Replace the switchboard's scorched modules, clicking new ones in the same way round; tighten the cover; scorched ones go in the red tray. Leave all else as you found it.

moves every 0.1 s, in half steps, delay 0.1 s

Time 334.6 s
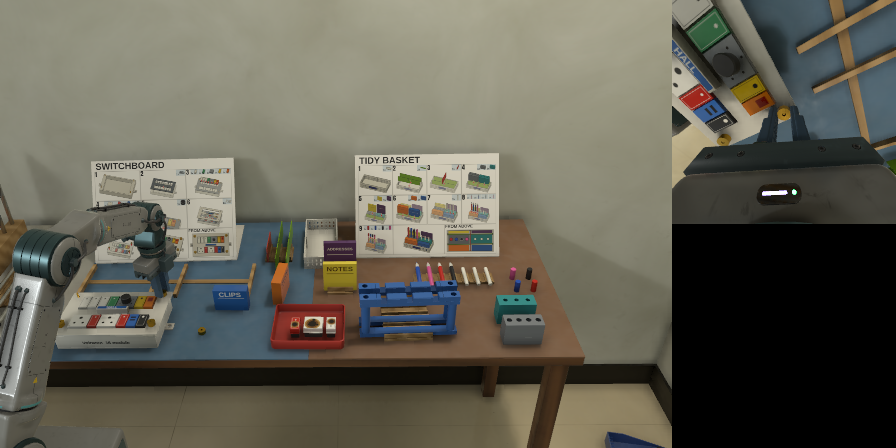C533 R379754560500600500560500580018e359666480

R499500498502630499500
R499500498502630499500
R499500498502630499500e466500509
R499500498500630500500
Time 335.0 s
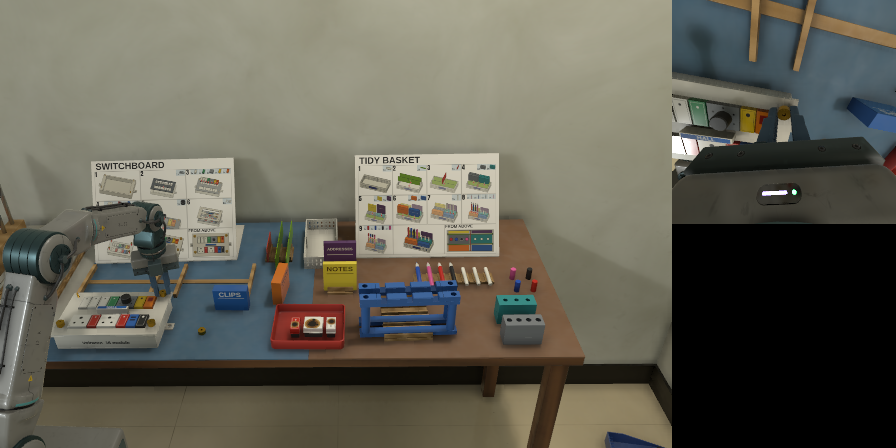C533 R379754560500600500600500503018e353666481

R499500498500630500500
R497500500502630499500
R497500500502630499500
R497500500502630499500e466506509
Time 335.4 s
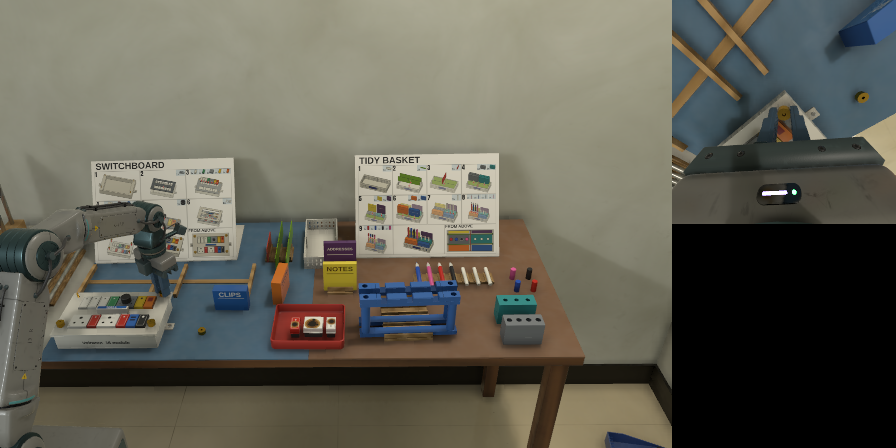C533 R379754560500600500565500424017e348666483

R497500500501628502500
R497500500501628502500
R497500500501630502500e466508512
R497500500502630499500
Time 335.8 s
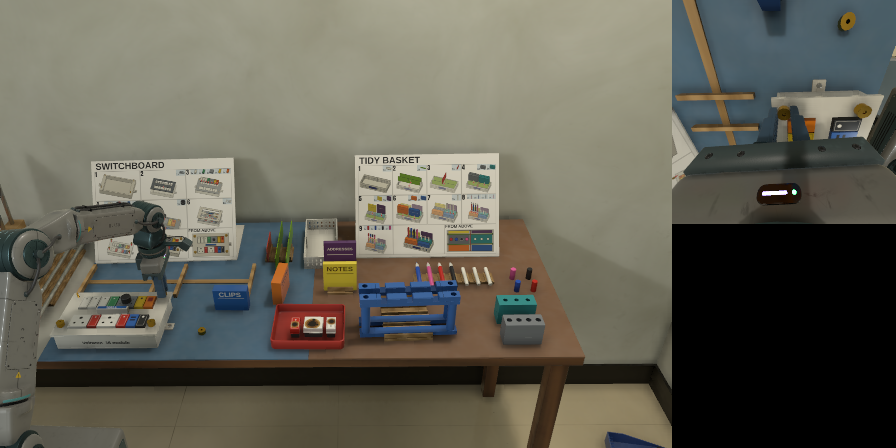C533 R379754560500600500481500402017e342668485

R496500501502630499500
R496500501502630499500
R496500501503630500500
R496500501503620500500
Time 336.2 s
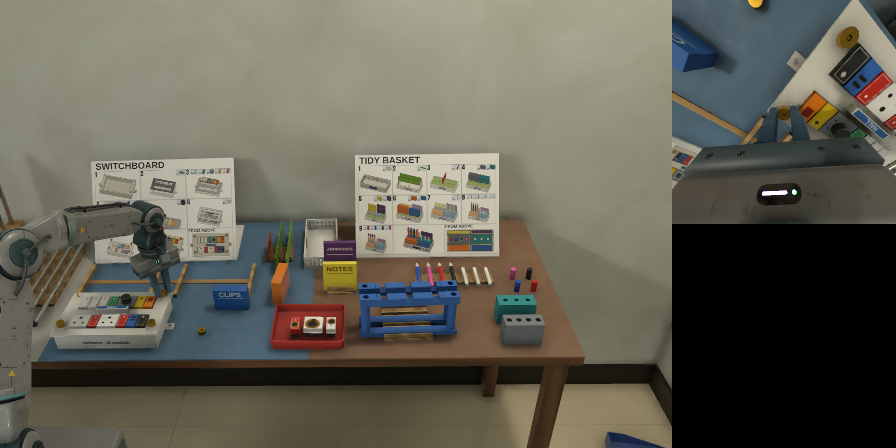C533 R379754560500600499411500454017e335670488

R496500501503580500500
R496500501500534500500
hold
hold
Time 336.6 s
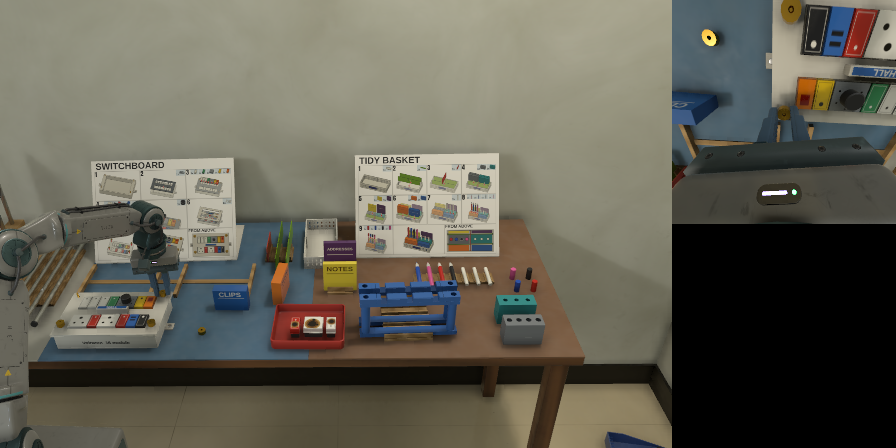C533 R379754560500600500401500488017e333672489

R496498501500448500515e506496495
R496496501500398500500
R497494500500370500500
R503496497498370501500
